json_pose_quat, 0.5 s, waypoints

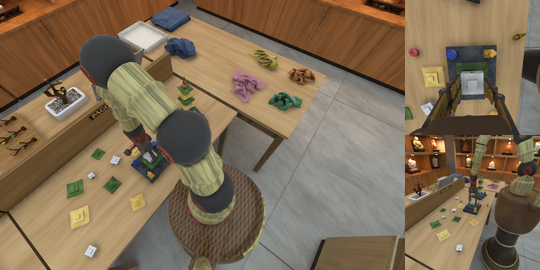R 444 -118 885, -1 0 -100, -98 20 1, 54. Base. Camera 7 130 1829, 21 -45 -87, -90 -43 0
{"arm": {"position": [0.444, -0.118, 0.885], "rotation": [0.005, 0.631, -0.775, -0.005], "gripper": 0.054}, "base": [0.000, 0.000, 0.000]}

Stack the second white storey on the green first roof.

{"arm": {"position": [0.444, -0.117, 0.879], "rotation": [0.001, 0.631, -0.775, -0.005], "gripper": 0.045}}
